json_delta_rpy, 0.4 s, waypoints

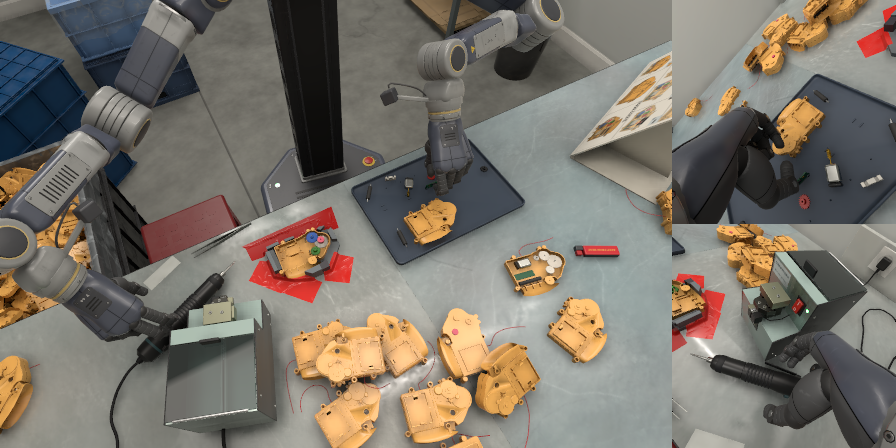R 562 -435 82, -23 20 -95, 85 51 -10, 60, tips 15 10 124, 23 84 125, 6 85 125, -10 40 66, -21 39 60. L 450 130 50, 2 -1 -100, -99 11 -2, 9, tips 18 -30 106, 18 -64 108, 7 -43 74, -10 -40 66, -21 -40 59. Base. Camera 883 -178 738, -50 11 -86, 28 96 -4

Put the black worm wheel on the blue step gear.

{"right": {"position": {"x": 0.1, "y": 0.2, "z": 0.8}, "rotation": {"roll": -0.1, "pitch": 0.0, "yaw": 0.0}, "thumb": {"thumb_x": 0.2, "thumb_y": 0.2, "thumb_z": 0.0}, "index": {"index_x": 0.5, "index_y": 0.8, "index_z": -0.3}, "middle": {"middle_x": 0.0, "middle_y": 0.2, "middle_z": 0.0}, "ring": {"ring_x": 0.0, "ring_y": 0.0, "ring_z": 0.1}, "little": {"little_x": 0.5, "little_y": 0.3, "little_z": -0.2}}, "left": {"position": {"x": -25.3, "y": 141.6, "z": -15.7}, "rotation": {"roll": 0.6, "pitch": 0.8, "yaw": 9.0}, "thumb": {"thumb_x": 0.0, "thumb_y": -0.2, "thumb_z": 0.1}, "index": {"index_x": 0.0, "index_y": -0.1, "index_z": 0.0}, "middle": {"middle_x": 0.0, "middle_y": -0.5, "middle_z": -0.3}, "ring": {"ring_x": 0.0, "ring_y": 0.1, "ring_z": 0.0}, "little": {"little_x": 0.2, "little_y": 0.0, "little_z": 0.1}}}
